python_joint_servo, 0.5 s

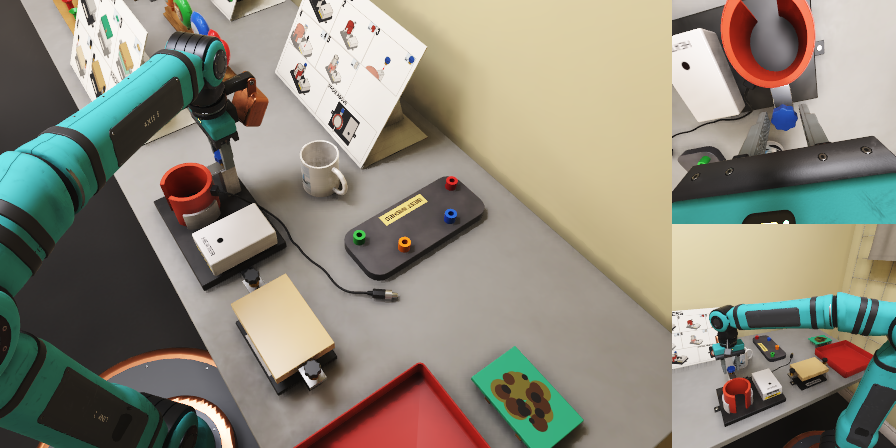R joints -58 -10 114 0 77 40, 319 408 128, 0 0 -100, -31 95 0, 42. Camera 344 -358 867, 15 58 -80, 96 -29 -2
arm.servo_j([-1.006, -0.182, 1.981, 0.001, 1.341, 0.695])
arm.gripper.move(0.042)

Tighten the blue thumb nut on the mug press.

arm.servo_j([-1.007, -0.182, 1.981, -0.001, 1.339, -0.524])
